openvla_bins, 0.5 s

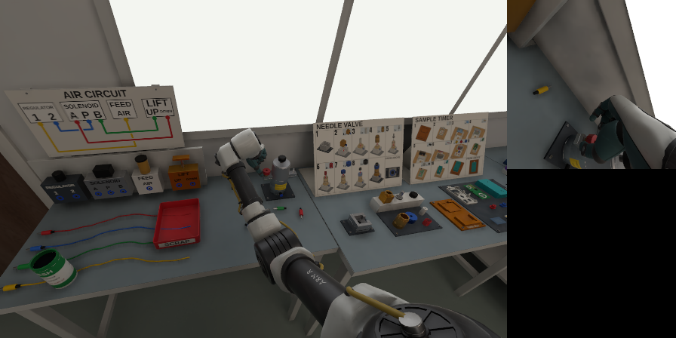R 22 1 813, 38 67 63, -20 -61 77, 26, tips 15 19 124, 15 75 125, 7 43 75, -10 40 66, -21 39 60. Base. Head -33 35. Camera 624, 3 -79 -62

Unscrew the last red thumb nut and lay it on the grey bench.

147 144 109 128 128 128 66 127 128 128 128 128 128 128 128 128 128 128 128 128 128 128 128 128 128 128 128
